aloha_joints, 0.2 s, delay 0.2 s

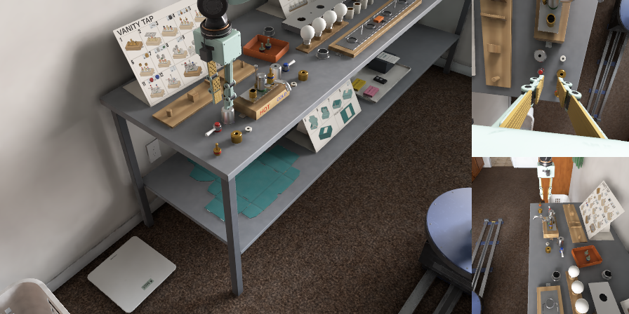R joints -40 62 53 0 66 -49, 825 667 959, 0 -1 -100, -100 0 0, 38. Torso joints 151. Base. Camera -37 1519 1842, 50 -52 -69, -75 -66 -5
[-0.701, 1.074, 0.921, -0.007, 1.153, -0.863, 0.21, 0.151, 0.000, 0.000, 0.000]

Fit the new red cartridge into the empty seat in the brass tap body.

[-0.777, 1.146, 0.812, 0.003, 1.185, -0.791, 0.21, 0.151, 0.000, 0.000, 0.000]
